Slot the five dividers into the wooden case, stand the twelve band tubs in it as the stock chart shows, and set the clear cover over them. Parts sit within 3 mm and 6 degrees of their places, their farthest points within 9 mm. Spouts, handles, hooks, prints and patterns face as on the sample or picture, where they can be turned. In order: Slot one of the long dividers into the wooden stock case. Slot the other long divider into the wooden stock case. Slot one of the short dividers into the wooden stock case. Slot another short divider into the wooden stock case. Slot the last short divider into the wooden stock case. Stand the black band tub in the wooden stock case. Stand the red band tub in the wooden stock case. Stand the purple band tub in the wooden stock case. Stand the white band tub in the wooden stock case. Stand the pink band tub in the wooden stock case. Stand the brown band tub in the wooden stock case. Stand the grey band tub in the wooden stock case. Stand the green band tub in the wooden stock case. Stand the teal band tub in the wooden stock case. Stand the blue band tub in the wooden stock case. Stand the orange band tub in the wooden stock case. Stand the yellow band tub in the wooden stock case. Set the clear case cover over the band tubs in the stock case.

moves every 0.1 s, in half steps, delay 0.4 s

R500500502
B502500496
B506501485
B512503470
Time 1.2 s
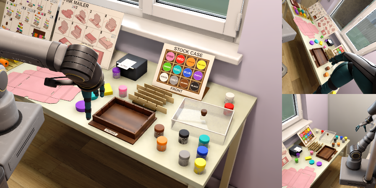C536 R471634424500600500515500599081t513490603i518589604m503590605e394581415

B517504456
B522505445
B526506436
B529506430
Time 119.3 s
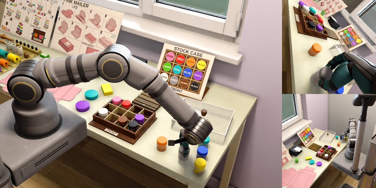C536 R541707460500600500498500600034t513515604i518561605m504562605e483613448

R381494590
R381494590500494500500
R381492590e444454529
R381490590500494500500
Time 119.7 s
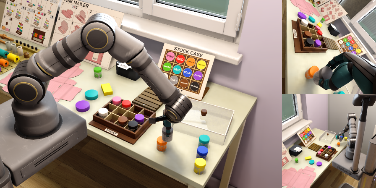C536 R524696473501600500496500600033t513516604i517561605m503562605e473594453

R381494590
R385504588500494502500
R399522577
R417538563
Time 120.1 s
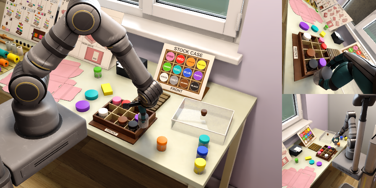C536 R502695489501600500493500600033t513516604i517561605m503561605e463584457

R449548539
R476546518500498500500
R494532504
hold
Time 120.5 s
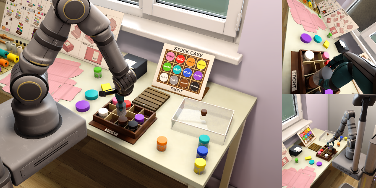C536 R481696505501600500490500599033t513516604i517561605m503561605e455579462

hold
R502500500
hold
hold
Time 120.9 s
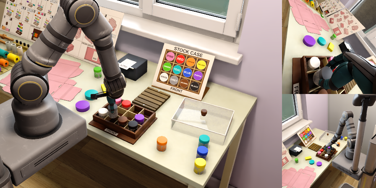C536 R475704510501600500489500599033t513516604i517561605m503561605e460584465

R502502500500500506500
R502510498498500510500
R502524498
R502536498
R502538500
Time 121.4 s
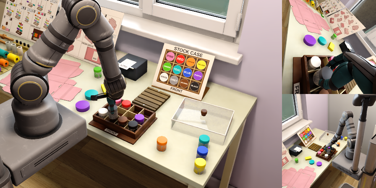C536 R475704510500600500489500599033t513516604i517561605m503561605e461584465

R500532500
R500524500
R500516500
hold
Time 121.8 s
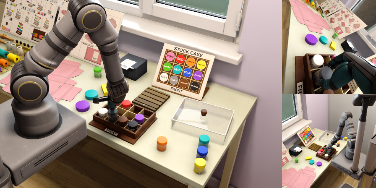C536 R475709510496600499489501599033t513516604i517561605m503561605e465587466

hold
hold
Rt501507499i500496499m500498500
R502500500t501500500i500499500m500499500
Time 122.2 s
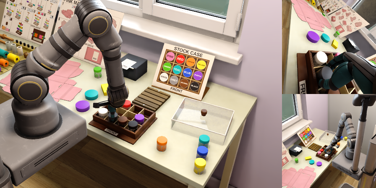C536 R475713510496600499489500599033t513516604i517561605m503561605e468591467

Rt500499500i500501500m500501500
Rt500499500i500502500m500502500
R500498500t500498500i500502500m500503500
R500494500t500497500i500503500m500503500
R500474502t500492500i500509500m500508500
R498452510500502500500t500490500i500512500m500511500
R487442546500512500500
R475446584500522500500t500496500
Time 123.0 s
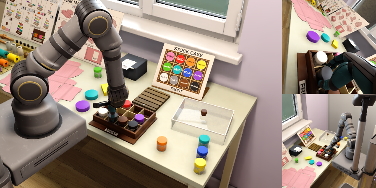C536 R475713510496600499489501599038t513513604i518563606m503564605e469591467

R468462620502530500500
R462478637502532500500e455496569
R460492643500534498500e435506601
R458500647500536498500e410514619
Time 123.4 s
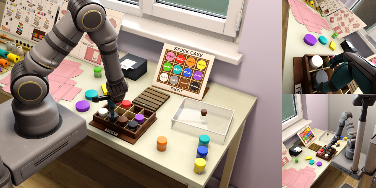C536 R474706512496600499491501600057t513504605i518574606m503574605e463586466

R460502649500538496500e390524620
R460502649500538496500e380536610
R460500649500536496500e377548596
R460498651502536496500
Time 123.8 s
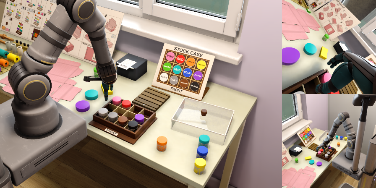C536 R468701535496600500511500599060t513503604i518576606m503575605e455584478

R460500651502536494500
R460506649502536494500e443584563
R462518641500534496500
R470528626502530496500
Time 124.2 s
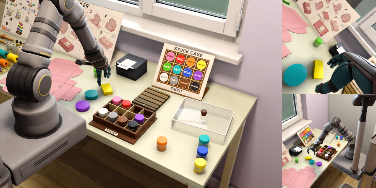C536 R460702562497600499533502594060t513503604i518576606m503575605e435590497

R481536590502522498500e509598540
R491538554502514498500
R500528524
hold
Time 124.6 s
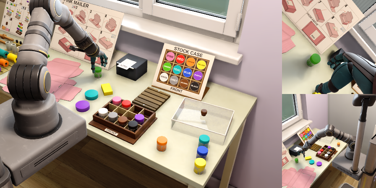C536 R452703589499600499553501585060t513503604i518576606m503575605e425604509

hold
hold
hold
hold
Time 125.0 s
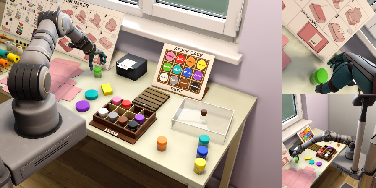C536 R449710602500600500562500578060t513503605i518576606m503575605e426619515

R504498498
hold
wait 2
R502512498t500503500i500498500m500497500
R500526496500502500500t500509500i500493500m500492500
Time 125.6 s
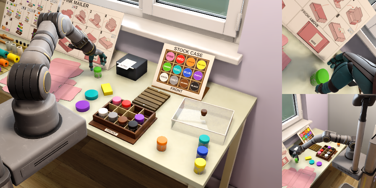C536 R449710602500600500562500578060t513503605i518576606m503575605e426620515

R500526496t500512500i500489500m500488500
R500516498t500512500i500489500m500488500
Rt500511500i500489500m500488500
R502496500t500510500i500492500m500495500
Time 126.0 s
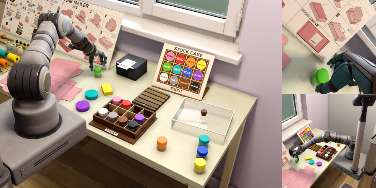C536 R449711602500600500562500578057t513504605i518575606m503574605e426620515

R502472496t500500499i500498500m500499500
R504446490500502502500t500506499i500496499m500498499
R513418462500510500500t501511497i500493498m500496498
R523408430500522500500t501514497i500492498
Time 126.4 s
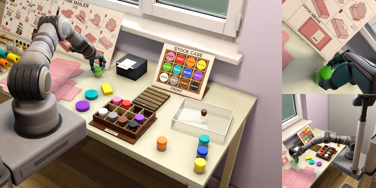C536 R449714601501600500563500578034t513515605i518563606m503562606e425622515

R531424394500532500500t501515497i500491498m501494499e463390451
R538454369498538500500i499490498e453408449
R542478355498542500500e449428453
R546490351498544500500m500494498e451444457
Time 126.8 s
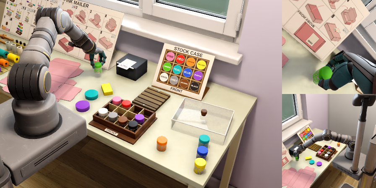C536 R450704598500600500566500576033t513516604i518561605m503561605e425615514

R546496351500546500500
R546498351500546500500
R544500351498546500500
R544504353498544500500
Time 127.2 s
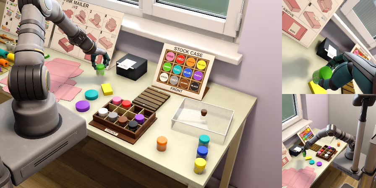C536 R457696575500600500581500558033t513516604i518561605m504561606e418597505

R544516363498542500500e470498488
R542528379498538500500e468516504
R533538414498528498500e472532520
R521540450500516498500
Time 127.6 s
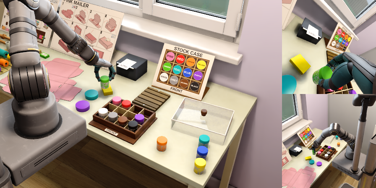C536 R465696548500600501594500533033t513516604i518561605m503561605e410590498

R510528478
R504514492
R502502498498500500500
hold
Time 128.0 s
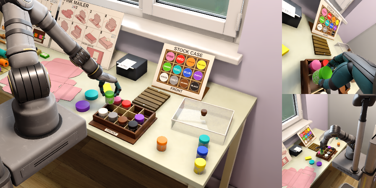C536 R471701529500600500599500513033t513516604i518561605m503561605e405591497

hold
R498504500498500502500
R496512500496500504500
R496524498496500504500
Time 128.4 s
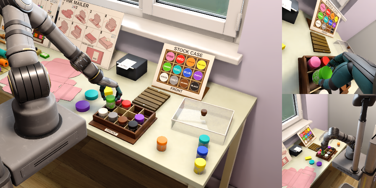C536 R472704527501600500599499511033t513516604i518561605m503561605e403595500

R500536500
R502538500
R502532500
R500524500
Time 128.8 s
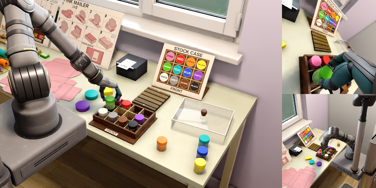C536 R471705527499600498599501511033t513516604i518561605m503561605e405595500

R500516500
Rt499514497i500491498
R502502500
R502502498
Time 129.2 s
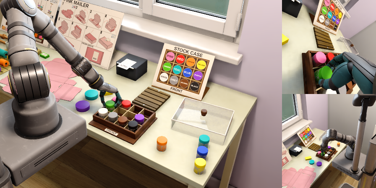C536 R471712527499600498599502511033t513516604i518561605m503561605e404600504

hold
hold
R502500500t501511498i500494499m500496499
R502498500t500504500i500498500m500499500
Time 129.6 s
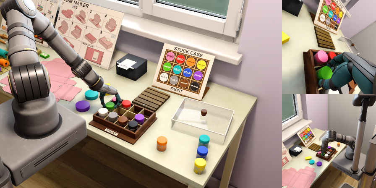C536 R471713527499600498599501511033t512516604i518561605m503561605e403602505

Rt500499500i500501500m500501500
Rt500499500i500501500m500501500
Rt500499500i500502500m500502500
R502496500t500498500i500502500m500503500
R502476498t500495500i500506500m500507500
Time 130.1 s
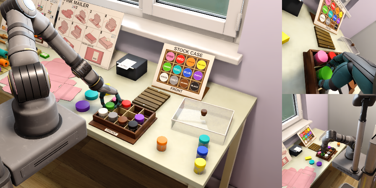C536 R471713527499600498599501511034t512514604i518561605m503561605e403602505

R510454494t500490500i500511500m500511500
R540442479500504500500i500511500m500510500
R575444463500506500500
R607458447500508500500
R625472438500510500500t501499500
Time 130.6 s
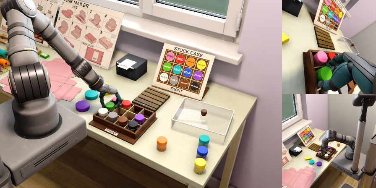C536 R471712527499600498599502511041t512512605i518565605m503565605e404601504

R633486434502512500500
R635494432502512500500
R635500432502510498500
R635500432502510498500
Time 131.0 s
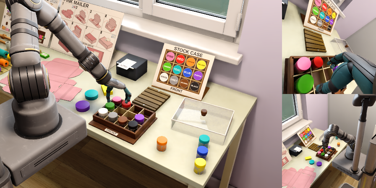C536 R482702521499600498600501508059t512503605i518575605m503575605e413592500

R633500432500510498500
R635498432500512498500
R635496432502512498500e633498416
R637494432502512498500e629504396
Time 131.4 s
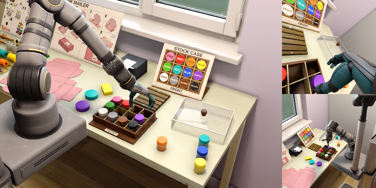C536 R506700509499600499600501501060t513503605i518575605m503575605e430594501

R637498430502510498500
R633506430502510498500
R625520434502510498500
R609534442502510498500
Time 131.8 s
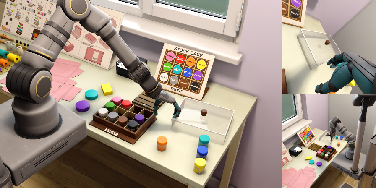C536 R530701497499600499600501494060t513503605i518575605m503575605e453595492

R573544461
R538546479500504500500
R512534494
hold
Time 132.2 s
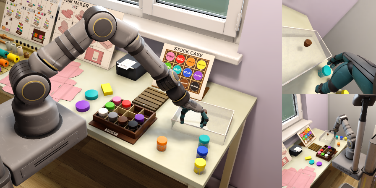C536 R555702485500600500599500488060t513503605i518575605m503575605e473600473

hold
hold
hold
hold
